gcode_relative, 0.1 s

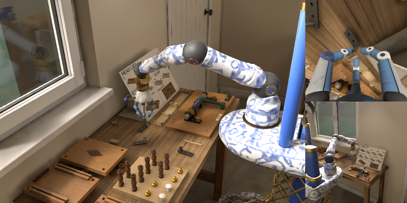R 608 88 68, 0 1 -100, 43 -90 -1, 26, tips 0 -21 146, 19 11 146, -18 10 146. Base. Camera -104 1278 893, 43 -77 -47, -89 -46 -5

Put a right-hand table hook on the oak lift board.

G91 G1 X0.0 Y0.0 Z0.0 A0.0 B0.0 C0.0 S25.9
